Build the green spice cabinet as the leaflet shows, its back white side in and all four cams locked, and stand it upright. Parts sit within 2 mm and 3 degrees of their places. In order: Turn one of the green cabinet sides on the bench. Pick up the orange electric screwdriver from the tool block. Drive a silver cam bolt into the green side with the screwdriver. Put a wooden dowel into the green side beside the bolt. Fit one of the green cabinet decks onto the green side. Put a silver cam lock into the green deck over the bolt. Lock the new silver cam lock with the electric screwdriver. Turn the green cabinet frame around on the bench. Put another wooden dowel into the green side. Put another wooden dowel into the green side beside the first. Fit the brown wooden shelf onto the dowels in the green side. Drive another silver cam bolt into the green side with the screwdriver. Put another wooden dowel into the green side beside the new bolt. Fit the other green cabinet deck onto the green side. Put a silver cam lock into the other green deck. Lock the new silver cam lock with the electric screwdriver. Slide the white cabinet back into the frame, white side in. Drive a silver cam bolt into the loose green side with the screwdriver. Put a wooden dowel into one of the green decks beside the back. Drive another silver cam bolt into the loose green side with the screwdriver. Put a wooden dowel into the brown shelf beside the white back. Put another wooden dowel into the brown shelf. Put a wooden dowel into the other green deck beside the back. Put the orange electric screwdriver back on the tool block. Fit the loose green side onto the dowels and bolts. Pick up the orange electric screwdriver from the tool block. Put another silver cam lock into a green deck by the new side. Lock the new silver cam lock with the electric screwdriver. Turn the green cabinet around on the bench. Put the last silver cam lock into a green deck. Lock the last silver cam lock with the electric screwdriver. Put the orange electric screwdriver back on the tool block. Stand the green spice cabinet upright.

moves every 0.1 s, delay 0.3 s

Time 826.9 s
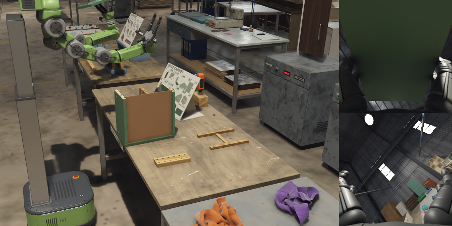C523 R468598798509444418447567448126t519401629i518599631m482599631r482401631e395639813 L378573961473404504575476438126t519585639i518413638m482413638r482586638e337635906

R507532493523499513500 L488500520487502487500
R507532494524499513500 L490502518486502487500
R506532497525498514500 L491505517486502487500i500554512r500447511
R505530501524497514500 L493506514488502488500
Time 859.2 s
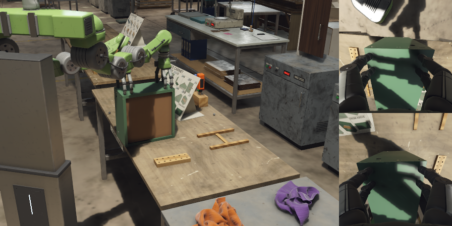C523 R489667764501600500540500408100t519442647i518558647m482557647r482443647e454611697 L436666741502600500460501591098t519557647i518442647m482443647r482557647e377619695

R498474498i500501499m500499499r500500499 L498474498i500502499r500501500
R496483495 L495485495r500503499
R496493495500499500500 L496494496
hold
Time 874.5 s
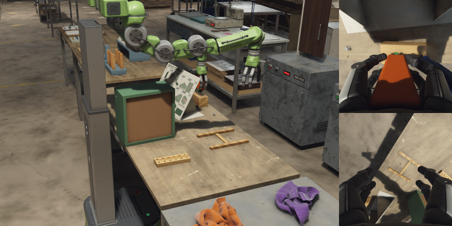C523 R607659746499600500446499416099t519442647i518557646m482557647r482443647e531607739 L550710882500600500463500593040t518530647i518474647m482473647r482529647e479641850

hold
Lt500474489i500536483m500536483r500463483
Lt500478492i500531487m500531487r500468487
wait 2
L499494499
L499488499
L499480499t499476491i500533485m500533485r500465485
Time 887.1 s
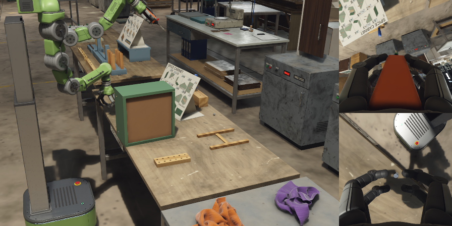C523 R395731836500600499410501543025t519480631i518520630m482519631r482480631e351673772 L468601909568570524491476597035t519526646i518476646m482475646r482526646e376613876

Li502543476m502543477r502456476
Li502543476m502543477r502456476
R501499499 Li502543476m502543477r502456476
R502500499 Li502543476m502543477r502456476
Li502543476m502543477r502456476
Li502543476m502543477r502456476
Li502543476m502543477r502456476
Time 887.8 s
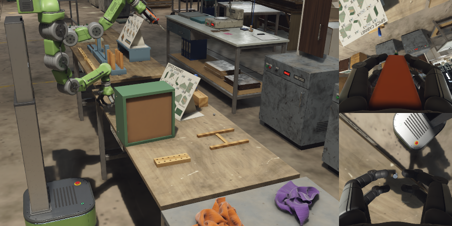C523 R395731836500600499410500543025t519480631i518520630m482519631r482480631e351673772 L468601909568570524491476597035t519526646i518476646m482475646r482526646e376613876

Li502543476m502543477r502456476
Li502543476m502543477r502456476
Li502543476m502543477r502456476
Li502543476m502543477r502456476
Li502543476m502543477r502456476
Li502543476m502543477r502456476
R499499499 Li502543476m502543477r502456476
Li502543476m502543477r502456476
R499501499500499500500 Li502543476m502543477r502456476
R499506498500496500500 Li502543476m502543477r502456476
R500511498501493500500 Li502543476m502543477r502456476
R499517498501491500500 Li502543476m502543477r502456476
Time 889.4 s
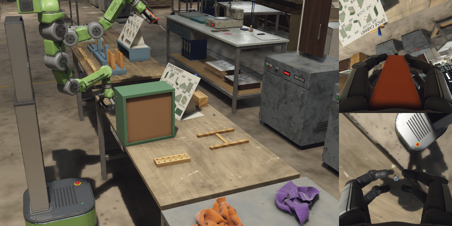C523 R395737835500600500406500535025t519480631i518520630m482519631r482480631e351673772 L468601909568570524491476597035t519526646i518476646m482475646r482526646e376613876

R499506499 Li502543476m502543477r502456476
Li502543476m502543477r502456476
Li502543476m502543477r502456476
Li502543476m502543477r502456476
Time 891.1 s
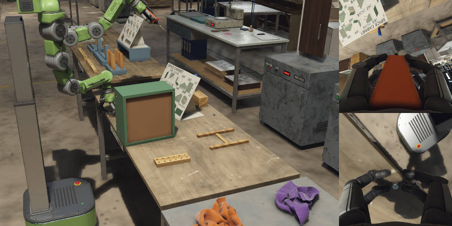C523 R395743835500600500405500530025t519480631i518520630m482519631r482480631e352674772 L468601909568570524491476597035t519526646i518476646m482475646r482526646e376613876

Rt500503500i500495500m500495500r500505500 Li502543476m502543477r502456476
Rt500503500i500495500m500495500r500505500 Li502543476m502543477r502456476
Ri500495500m500495500r500505500 Li502543476m502543477r502456476
Rt500503500i500495500m500500499r500500499 Li502543476m502543477r502456476
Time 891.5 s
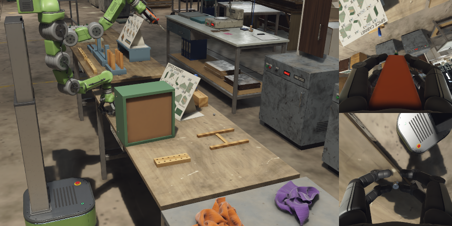C523 R395744835500600500405500530015t519485631i518516630m482515631r482484631e352674772 L468601909568570524491476597035t519526646i518476646m482475646r482526646e376613876

Rt500504499i500495500m500500499r500500499 Li502543476m502543477r502456476
Rt500504500i500495500 Li502543476m502543477r502456476
Rt500504500i500495500 Li502543476m502543477r502456476
Rt500504500 Li502543476m502543477r502456476
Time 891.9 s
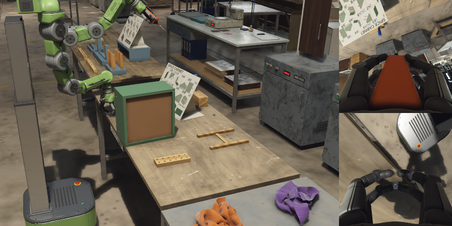C523 R395744835500600500405500531006t519488631i518510630m482513631r482487631e352674772 L468601909568570524491476597035t519526646i518476646m482475646r482526646e376613876

Rt500504500 Li502543476m502543477r502456476
Rt500501498i500497497m500497498r500503498 Li502543476m502543477r502456476
Rm500496498 Li502543476m502543477r502456476
Rt500501498i500495498m500495499r500505499 Li502543476m502543477r502456476
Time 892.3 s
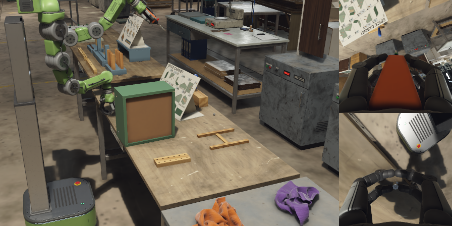C523 R395744835500600500405500531000t519493631i518506631m482513631r482486631e352674772 L468601909568570524491476597035t519526646i518476646m482475646r482526646e376613876

Rm500496499 Li502543476m502543477r502456476
Ri500496499r500504499 Li502543476m502543477r502456476
Li502543476m502543477r502456476
Li502543476m502543477r502456476
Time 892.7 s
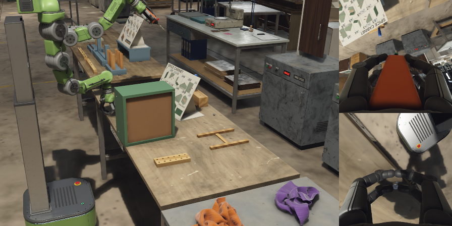C523 R395744835500600500405500531000t519492630i518505630m482512630r482487630e352674772 L468601909568570524491476597035t519526646i518476646m482475646r482526646e376613876

R499498499 Li502543476m502543477r502456476
R499494499i500497498 Li502543476m502543477r502456476
R499486499 Li502543476m502543477r502456476
R499477499 Li502543476m502543477r502456476
R499474500t500501499 Li502543476m502543477r502456476
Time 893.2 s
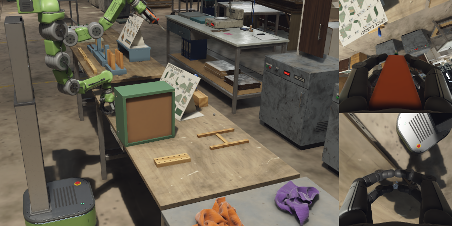C523 R395743835500600500405500531000t519492631i518505631m482512631r482488630e352674772 L468601909568570524491476597035t519526646i518476646m482475646r482526646e376613876

R499478499i500498498 Li502543476m502543477r502456476
R499485499500500500500 Li502543476m502543477r502456476
R500493500 Li502543476m502543477r502456476
Li502543476m502543477r502456476
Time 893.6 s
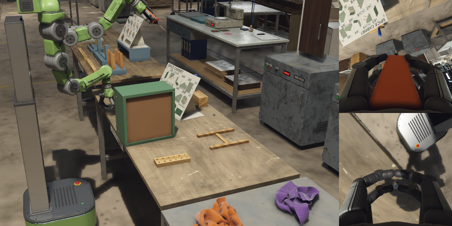C523 R395734835500600500405500531000t519492631i518505631m482512631r482488630e351673772 L468601909568570524491476597035t519526646i518476646m482475646r482526646e376613876

Li502543476m502543477r502456476
Li502543476m502543477r502456476
Li502543476m502543477r502456476
Li502543476m502543477r502456476
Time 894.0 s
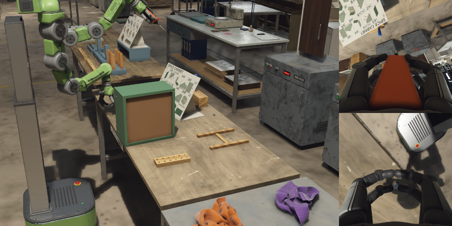C523 R395731835500600500405500531000t519492630i518505630m482512631r482488630e351673772 L468601909568570524491476597035t519526646i518476646m482475646r482526646e376613876

Li502543476m502543477r502456476
Li502543476m502543477r502456476
Li502543476m502543477r502456476
Li502543476m502543477r502456476
Li502543476m502543477r502456476
R501497499 Li502543476m502543477r502456476
R504492499500502500500 Li502543476m502543477r502456476
R510483500500504500500 Li502543476m502543477r502456476
R518472501500506500500 Li502543476m502543477r502456476
R525464502500508500500 Li502543476m502543477r502456476
R528459502500509500500 Li502543476m502543477r502456476
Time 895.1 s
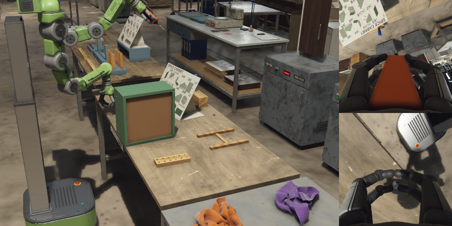C523 R396730835500600500405500532000t519492630i518505630m482512631r482488630e352673772 L468601909568570524491476597035t519526646i518476646m482475646r482526646e376613876

R529456503500509500500 Li502543476m502543477r502456476
R530455503500510500500 Li502543476m502543477r502456476
R530455502499510499500 Li502543476m502543477r502456476
R530455502499509499500 Li502543476m502543477r502456476
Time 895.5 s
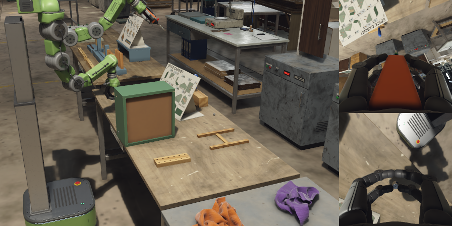C523 R407715836500600500409500542000t519492630i518505630m482512631r482488630e358669778 L468601909568570524491476597035t519526646i518476646m482475646r482526646e376613876

R530455502500509500500 Li502543476m502543477r502456476
R529455502500510500500 Li502543476m502543477r502456476
R529455502500510500500 Li502543476m502543477r502456476
R530454502500510500500 Li502543476m502543477r502456476
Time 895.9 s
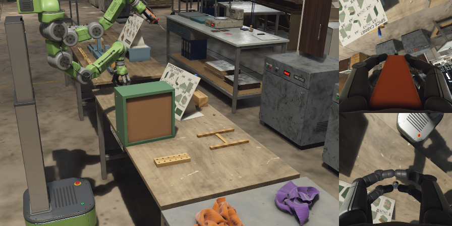C523 R421696838500600500416500555000t519492630i518505630m482512631r482488630e369660786 L468601909568570524491476597035t519526646i518476646m482475646r482526646e375613876

R530454502500510499500 Li502543476m502543477r502456476
R529455502500510499500 Li502543476m502543477r502456476
R528457502500509500500 Li502543476m502543477r502456476
R526459501500508500500 Li502543476m502543477r502456476
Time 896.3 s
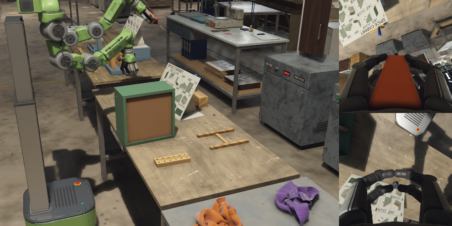C523 R434676839500600500426500567000t519492630i518505630m482512631r482488630e380641792 L468601909568570524491476597035t519526646i518476646m482475646r482526646e375613876

R521467500500507499500 Li502543476m502543477r502456476
R513478500500505499500 Li502543476m502543477r502456476
R506487499500503499500 Li502543476m502543477r502456476
Li502543476m502543477r502456476
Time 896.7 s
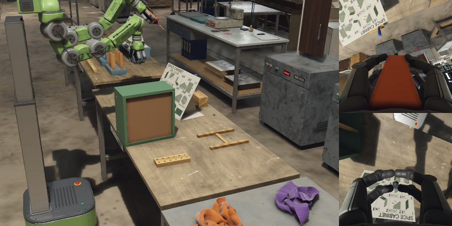C523 R447657841500600500436500577000t519492630i518505630m482512631r482488630e390622796 L468601909568570524491476597035t519526646i518476646m482475646r482526646e375613876

Re499483498 Li502543476m502543477r502456476
R498499499 Li502543476m502543477r502456476
Li502543476m502543477r502456476
Li502543476m502543477r502456476
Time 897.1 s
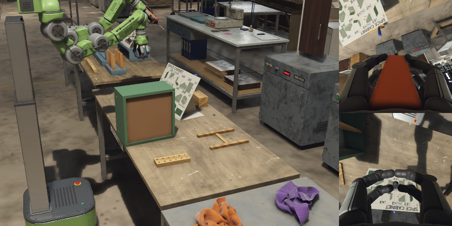C523 R452651841500600499440501580000t519492630i518505630m482512631r482488630e393616798 L468601909568570524491476597035t519526646i518476646m482475646r482526646e375613876

Li502543476m502543477r502456476 B498496500
Li502543476m502543477r502456476 B495488500
Li502543476m502543477r502456476 B492477500
Li502543476m502543477r502456476 B488468500
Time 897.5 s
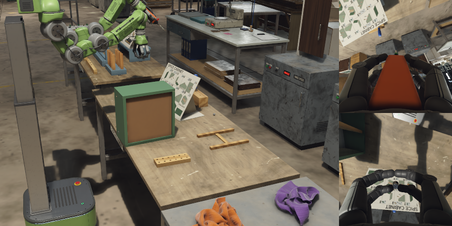C523 R452651841501600499440501580000t519492630i518505630m482512631r482488630e393616798 L468601909568570524491476597035t519526646i518476646m482475646r482526646e375613876

Li502543476m502543477r502456476 B484459499
Li502543476m502543477r502456476 B481452499
Li502543476m502543477r502456476 B479446499
Li502543476m502543477r502456476 B478442499
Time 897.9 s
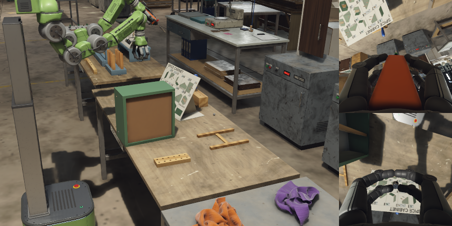C523 R451651830501600499440501580000t519492630i518505630m482512631r482488630e393616788 L467601899568570524491476597035t519526646i518476646m482475646r482526646e375613866

Li502543476m502543477r502456476 B477440499
Li502543476m502543477r502456476 B476439499
Li502543476m502543477r502456476 B477440499
Li502543476m502543477r502456476 B478443499
